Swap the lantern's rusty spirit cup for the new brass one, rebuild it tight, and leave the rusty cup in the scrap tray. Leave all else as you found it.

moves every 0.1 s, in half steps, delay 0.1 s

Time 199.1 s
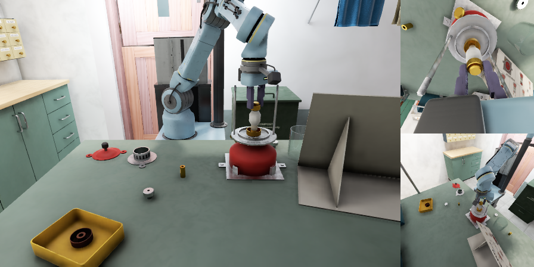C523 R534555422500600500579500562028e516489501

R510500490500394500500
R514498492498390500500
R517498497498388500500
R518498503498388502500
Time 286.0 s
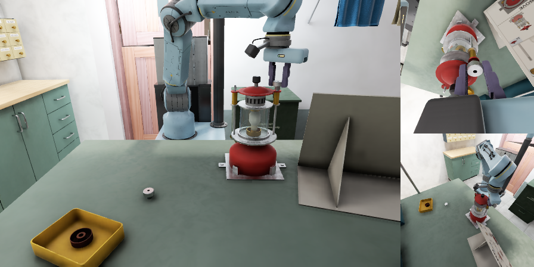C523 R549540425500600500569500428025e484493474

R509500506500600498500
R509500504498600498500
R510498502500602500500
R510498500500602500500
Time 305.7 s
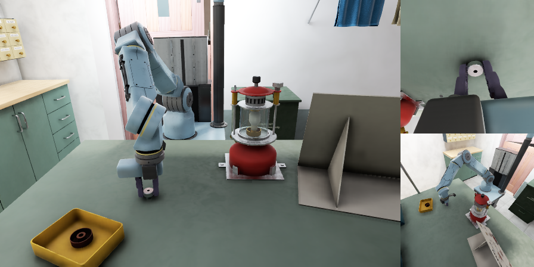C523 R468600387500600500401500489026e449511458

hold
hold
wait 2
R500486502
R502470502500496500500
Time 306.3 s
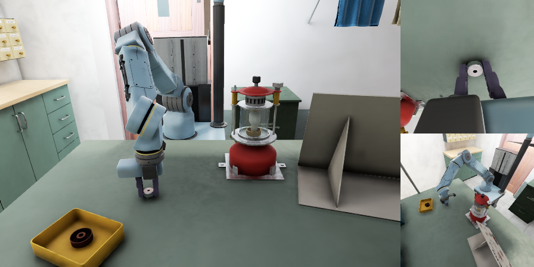C523 R468600387500600500401500489026e449511458

R512448510500480500500e498478520
R527430519500458500500e501468531
R543414532500432500500e507458540
R557408543500414500500e510454545
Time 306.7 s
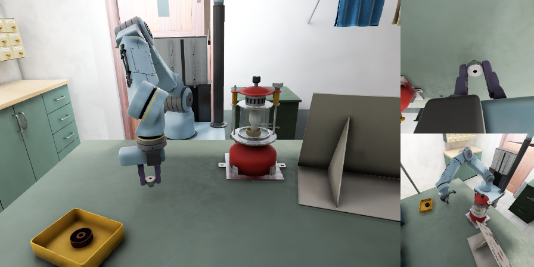C523 R470590389500600500404500473026e449506462

R561406545500406502500e512456545
R561404545500406502500
R559406545502406500500
R559406545502406500500
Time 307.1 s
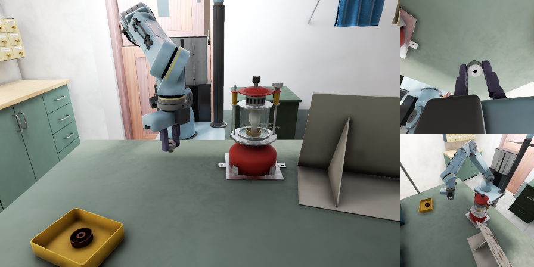C523 R483569399500600499443499418026e452496472

R561406545502404500500
R563410546500404500500
R568414549500400500500e516480525
R572422553502400500500e517486519
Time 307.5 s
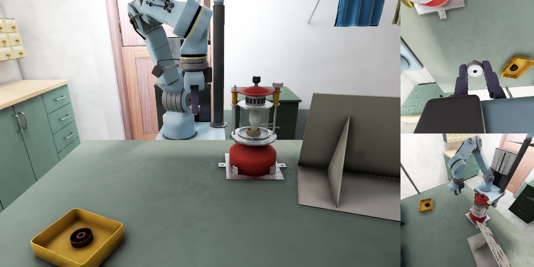C523 R497548409500600500512500401026e457490480

R572436553502402500500e522488516
R573450556500408500500e524490514
R565470548500426500500e519494507
R549486535500446500500
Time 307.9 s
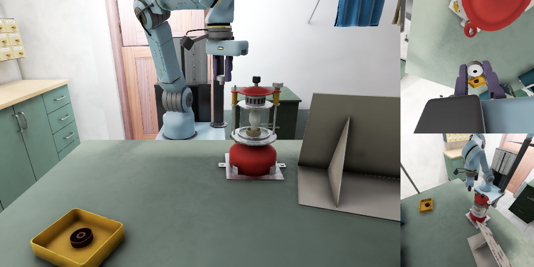C523 R513533421500600500576500435026e461487485

R525504519500470500500
R511514508500488500500
R504510501
hold
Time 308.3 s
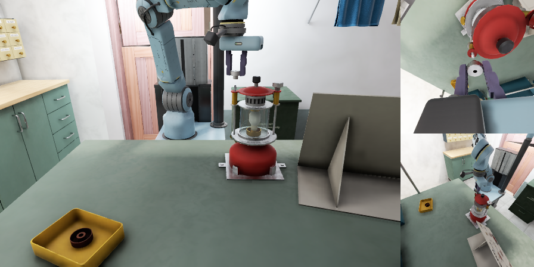C523 R520533426500600500591500457026e463486485

hold
hold
R500512502
R499522504
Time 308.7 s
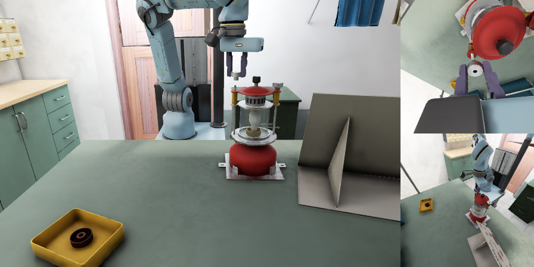C523 R520533426500600500590500457026e463486485

R498524502
R500520500
R500520500
R500518500
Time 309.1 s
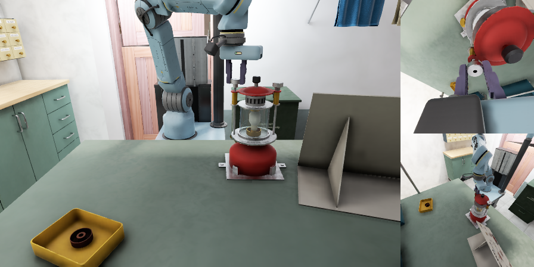C523 R520538426500600500590500457026e462487484

R500510500
hold
hold
R502506502500532500500
R505506505500566500500
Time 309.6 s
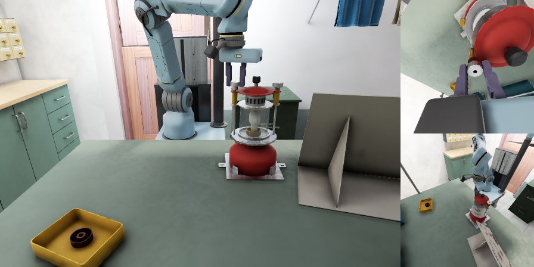C523 R520540426500600499590499457026e461487484

R507506507500584500500
R509506506500596498500e516490513
R509506504500600498500e516492511
R509506504500600498500e520494512
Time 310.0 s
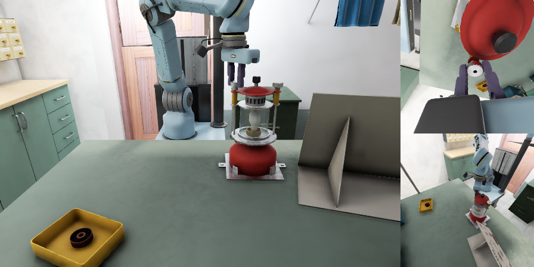C523 R521540427500600500550500413026e465485487

R510504502500604500500e523494510
R510504500500604500500
R511504498500604498500
R509504496500602498500
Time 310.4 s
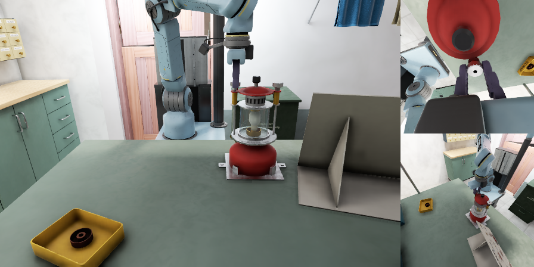C523 R524540427500600500476500403026e470483490

R507504495500604498500
R505504493502604498500
R503504492502604498500
R501504492502604498500
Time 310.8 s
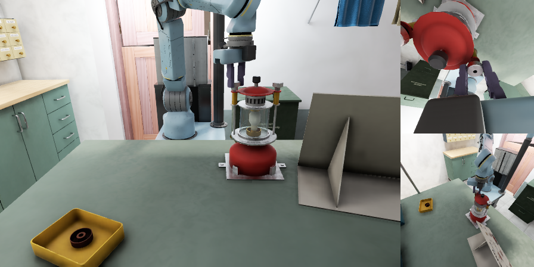C523 R525540426500600499415500447025e474483491

R500504490502608498500
R498504489500608498500e509504496
R496504491500608498500
R493504493500608498500
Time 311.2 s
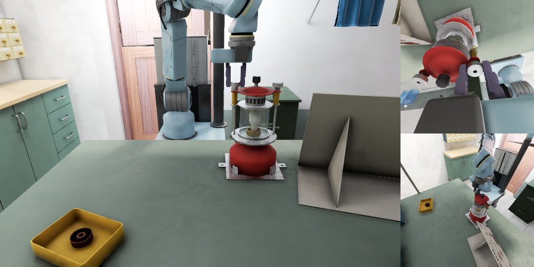C523 R526540423500600499403500523025e478483490

R493504493500608498500
R491502494501608496500
R491502496501606496500
R488502498500606498500
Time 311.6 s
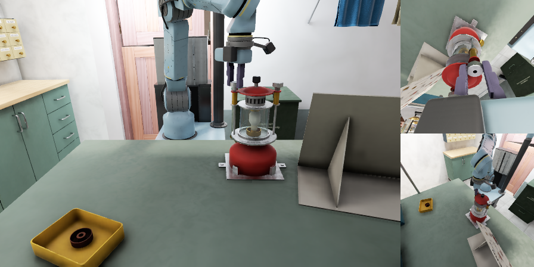C523 R524540422500600500450500586025e480483491

R488502500500608498500
R489502502500608498500
R489502504500606500500
R491502506500602500500
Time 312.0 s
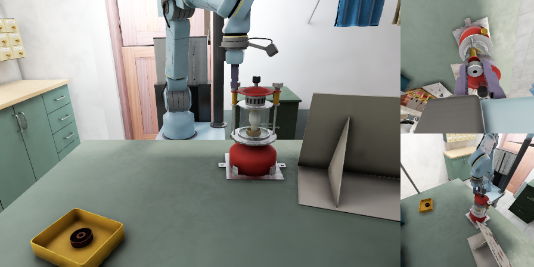C523 R521540421500600500528500596025e482482494

R493502507500598498500
R493502507500590498500
R495502505500568500500e497496508
R497502504500538500500
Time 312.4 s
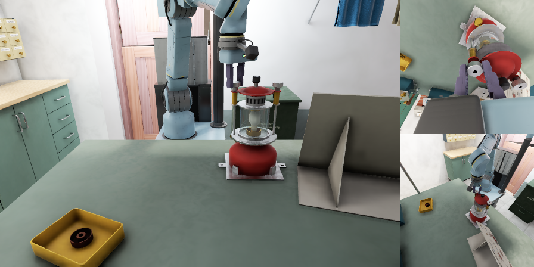C523 R520540423500600500585500553025e484481497

hold
R498502500500502500500
hold
hold
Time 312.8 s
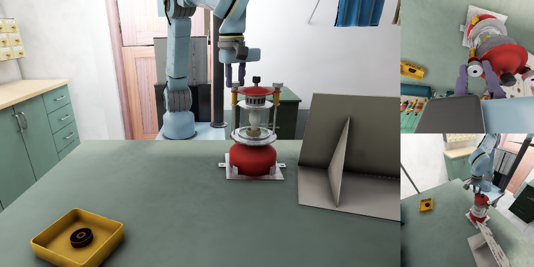C523 R520540424500600500593500537025e483481497

R499502494500466500510
R500502490500432500509
R504502487500414500500
R508500487500402502500
